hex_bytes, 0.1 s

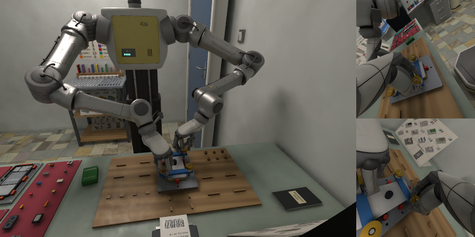R -53 466 512, 0 100 1, 65 1 -76, 19, tips 15 31 134, 26 64 136, 7 70 137, -11 44 68. L 31 467 635, 1 100 -1, 94 0 33, 21, tips 16 -33 134, 26 -69 135, 7 -70 135, -11 -44 66. Base. Camera 544, 0 45 89, 100 -1 0

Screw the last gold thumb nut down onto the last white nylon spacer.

7FD7FC7FD7FD8098AFCF97FF7D180780081A8067FF82780E8008008007FE7FF7FA7FE7FA8AACE380083180C8017EA8078007EB8008008008007FF7FF7FE
